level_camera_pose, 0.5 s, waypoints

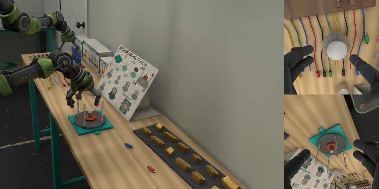R -189 591 1079, 1 94 34, -100 3 -8, 80, tips 0 -49 145, 12 48 146, -12 48 146. L -416 641 1800, 0 100 0, 95 0 32, 67, tips 0 43 145, 12 -42 147, -12 -42 147. Base. Camera 783, 4 44 90, 100 -9 0
R453648520501594534400503492080t500500500i500500500m500500500 L396660700500600500595500532067t500500500i500500500m500500500 B500500500

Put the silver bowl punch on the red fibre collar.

L399663700500600500595500532068i500499500m500499500
